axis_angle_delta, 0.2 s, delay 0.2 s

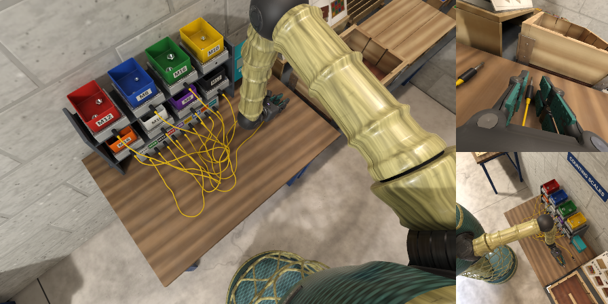R 609 -581 31, -3 -89 -45, -100 4 0, 25. Camera 306 33 984, 29 -28 -92, -72 -70 -2

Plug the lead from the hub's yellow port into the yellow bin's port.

position: 0.0 0.1 -0.1; rotation: 0.99 0.13 0.06 0.1; gripper: 1.5
